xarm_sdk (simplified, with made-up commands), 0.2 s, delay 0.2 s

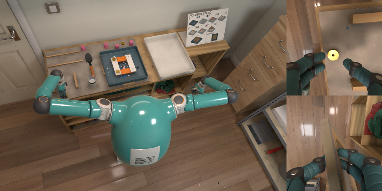R 302 -528 -14, 1 0 -100, 96 27 1, 8, tips 0 -14 144, 12 13 146, -12 11 145. L 327 518 75, -1 0 -100, 100 7 -1, 33, tips 0 26 146, 12 -24 147, -12 -25 147. Base. Camera -428 199 1476, 44 -17 -88, -12 -98 13
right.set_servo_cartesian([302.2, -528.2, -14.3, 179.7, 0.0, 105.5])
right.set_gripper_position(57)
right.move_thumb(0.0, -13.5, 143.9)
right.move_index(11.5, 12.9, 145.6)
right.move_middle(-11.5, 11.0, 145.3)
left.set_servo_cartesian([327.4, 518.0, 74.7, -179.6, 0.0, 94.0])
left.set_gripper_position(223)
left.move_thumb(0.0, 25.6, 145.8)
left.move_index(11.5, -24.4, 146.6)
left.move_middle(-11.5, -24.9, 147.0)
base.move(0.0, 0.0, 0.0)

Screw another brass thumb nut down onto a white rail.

right.set_servo_cartesian([302.3, -528.2, -13.9, 179.6, 0.2, 105.5])
right.set_gripper_position(2)
right.move_thumb(0.0, 6.0, 134.6)
right.move_index(11.5, -5.1, 136.6)
right.move_middle(-11.5, -1.0, 140.3)
left.set_servo_cartesian([327.8, 515.0, 49.7, -179.6, -0.1, 93.9])
left.set_gripper_position(225)
left.move_thumb(0.0, 25.7, 145.8)
left.move_index(11.5, -24.5, 146.5)
left.move_middle(-11.5, -25.0, 146.9)
